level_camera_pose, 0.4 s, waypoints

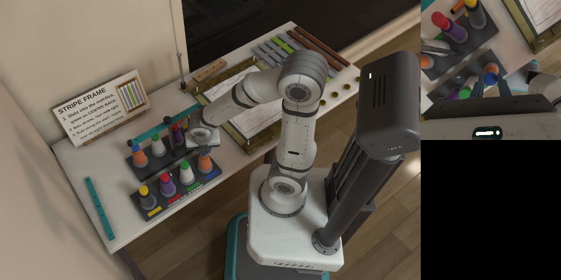R -61 1046 692, -2 98 22, 100 0 9, 29. Base. Camera 1998, -3 82 57, 100 4 0
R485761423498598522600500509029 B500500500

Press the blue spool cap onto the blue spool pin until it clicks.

R485762423498598521600500509000 B501500500
